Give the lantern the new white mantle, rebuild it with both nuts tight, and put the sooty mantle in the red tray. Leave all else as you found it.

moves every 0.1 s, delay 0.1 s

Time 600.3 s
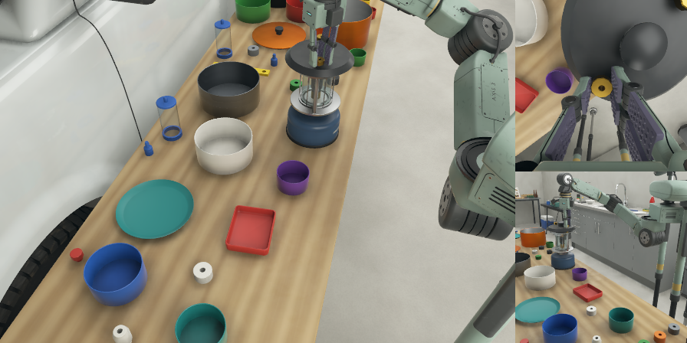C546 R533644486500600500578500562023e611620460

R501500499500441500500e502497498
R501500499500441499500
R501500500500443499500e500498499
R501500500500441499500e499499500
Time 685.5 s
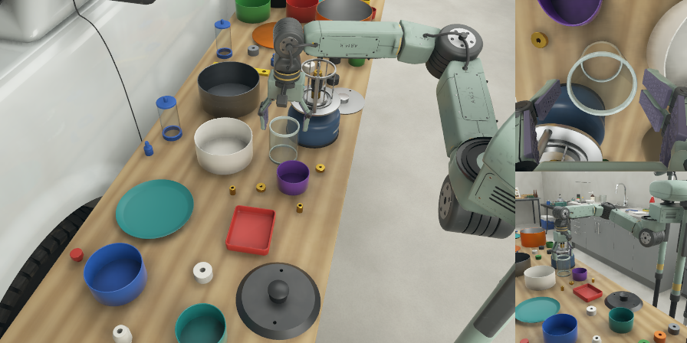C546 R513686474500600500402500520094e602630465

R500459500500495500460
R502450502500493500460
R504447504500492500460
R505446506500491500460
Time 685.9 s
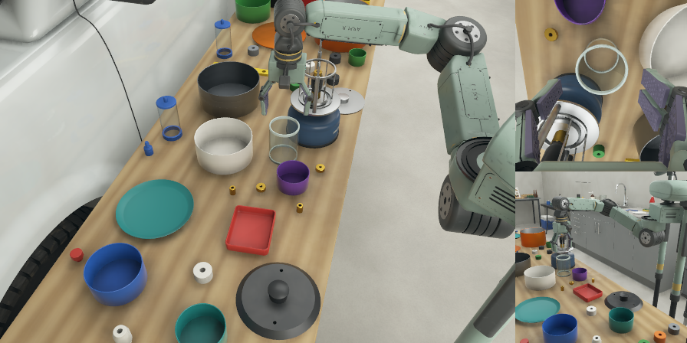C546 R513671474500600500401500513089e601624463

R506446507500491500460
R508449510500492500463
R512454514500492500500
R519466522500491499500
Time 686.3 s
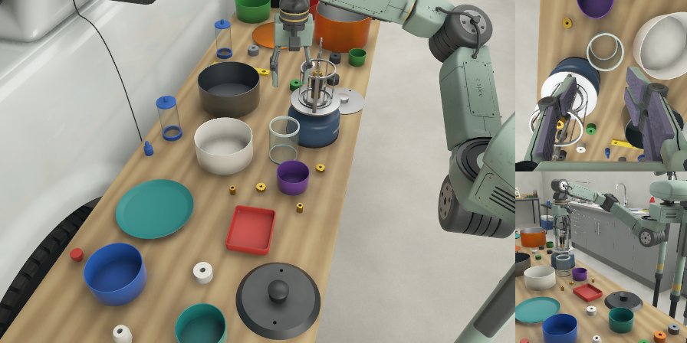C546 R515652477499600500400499503059e600616460

R526478531500491499500
R531490537500492500500
R532497538500493500500
R528501533501494500500
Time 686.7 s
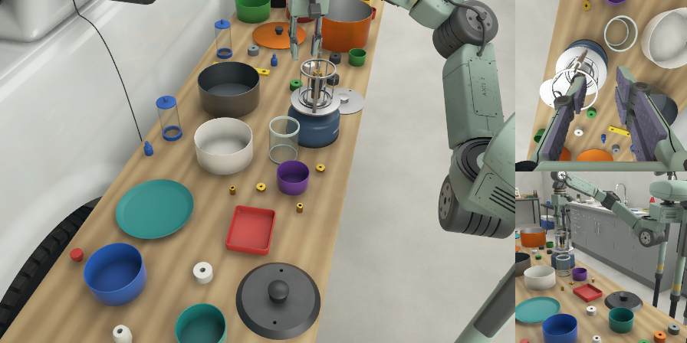C546 R525639489499600500401499489036e602615459

R522503526501494499500
R514507516
R508510509500497500500
R503508504
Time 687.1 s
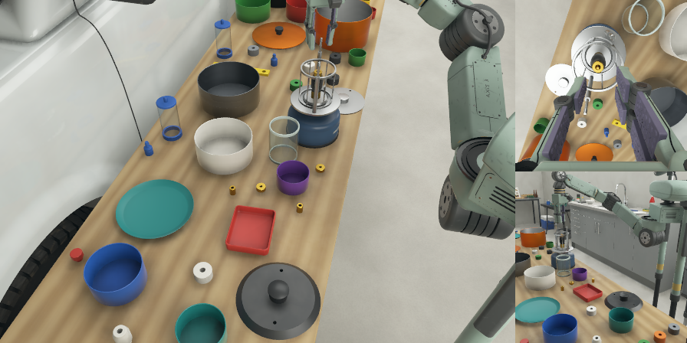C546 R534639499500600500402500481036e606617459

hold
hold
hold
R499513500
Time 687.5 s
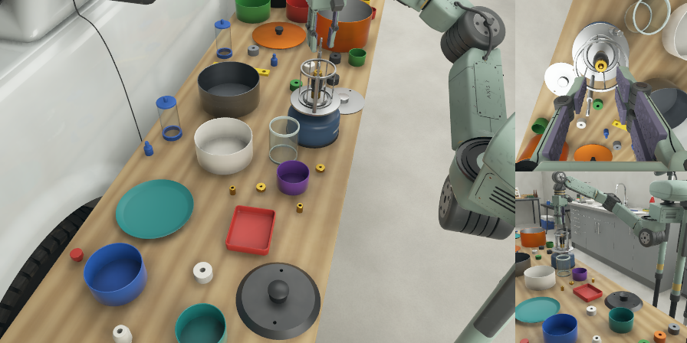C546 R535642501499600500402499480036e607618460

R500528500501500499500
R500539500e513515504
R500539500
R500530500
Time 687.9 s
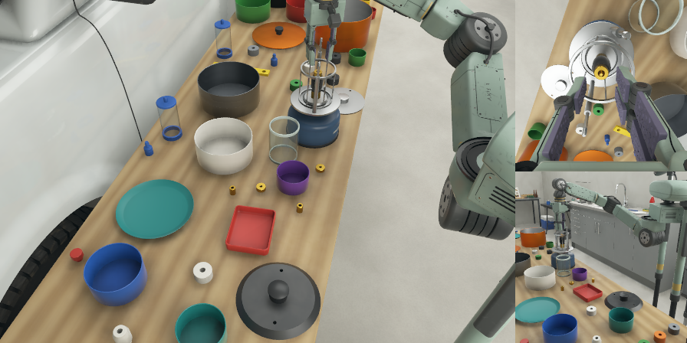C546 R535653501500600501402501480036e610622461

R500520500
R500511500
R500507500
R500504500
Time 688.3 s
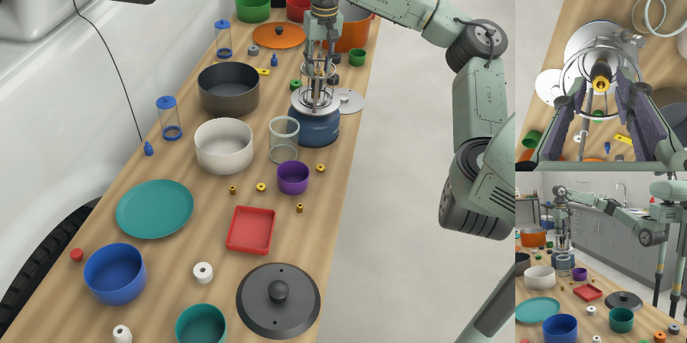C546 R535661501500600501402500480036e612626462

R500502500
hold
R500500500500500500482
R500500500
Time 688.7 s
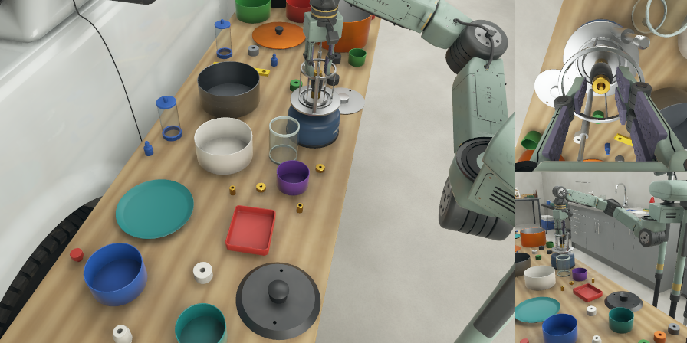C546 R535662501500600501402500480036e612627462

hold
hold
hold
R500501500
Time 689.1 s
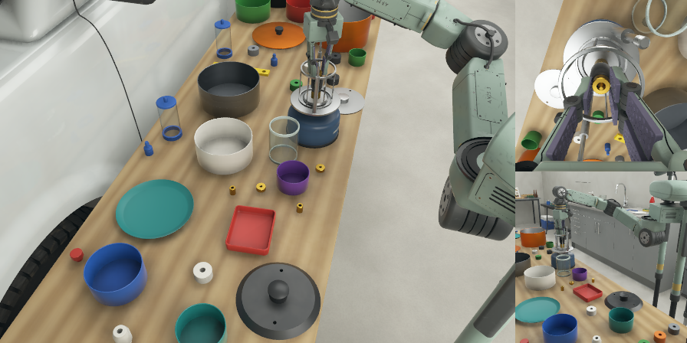C546 R535662501500600501402500480020e613627462

hold
R500501500499500500496
hold
R500501500500500500500
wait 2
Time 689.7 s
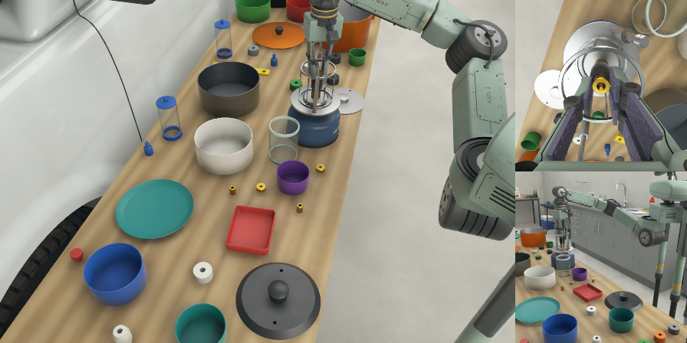C546 R535662501500600500402500480020e612627462

hold
R500485500
R500469499500501500500
R498458496500503500500
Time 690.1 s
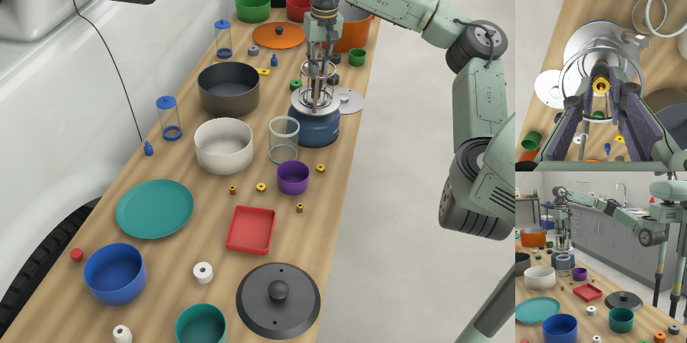C546 R535660501500600500402500480020e612626462

R496460491500506500500
R491467480500509500500
R488476467500510500500
R483489455500510500500
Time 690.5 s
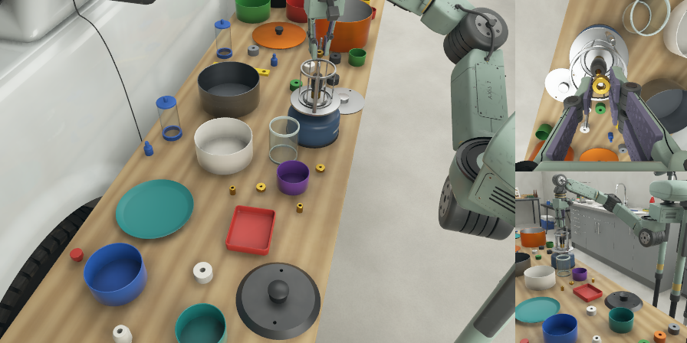C546 R534644497500600500401500488020e608618459

R481501450500511500500
R480517449499512500500
R482528453499512500500e503500499
R483537457499511500500e502503501
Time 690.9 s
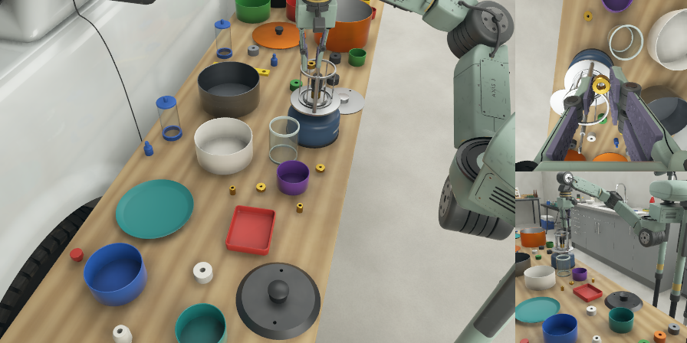C546 R526644477500600501400500503020e608614457

R484540458499511501500e500504502
R484542458499511501500e495515509
R485541460499511501500e490521512
R484541460499511500500e486516510
